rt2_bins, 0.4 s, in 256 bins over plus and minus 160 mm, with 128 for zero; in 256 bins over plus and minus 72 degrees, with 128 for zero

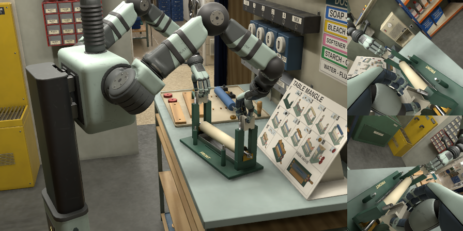R 483 -192 1066, 0 0 -100, -3 100 0, 24, tips 13 20 104, 18 57 105, 3 56 105, -10 56 102. L 496 106 1067, 0 0 -100, 9 100 0, 24, tips 13 -20 104, 18 -56 105, 3 -56 105, -11 -56 102. Base. Camera -352 -1198 1605, 45 81 -38, 87 -50 -3

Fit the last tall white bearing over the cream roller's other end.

0 128 128 110 128 128 128 226 128 128 128 128 128 128 128 128 128 128 128 128 128 128 110 128 128 128 226 128 128 128 128 128 128 128 128 128 128 128 128 128 128 128
